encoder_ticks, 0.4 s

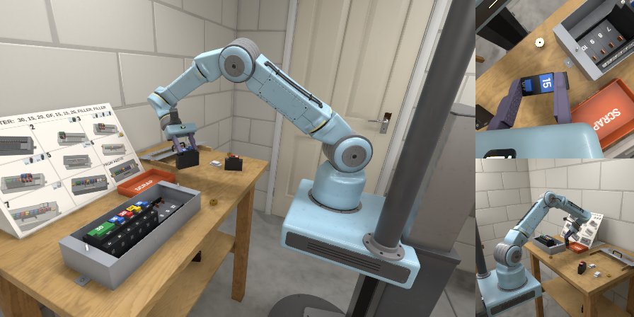R joints -21 51 -23 76 -7 125 -25, 550 157 1057, -63 34 -70, 47 88 0, 43. Torso joints 595. Camera 104 747 1325, 35 -86 -37, -91 -40 6
1809,2625,1786,2915,1973,3470,1766,43,595

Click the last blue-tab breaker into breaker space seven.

1651,2606,1616,3048,2357,3324,2022,34,595
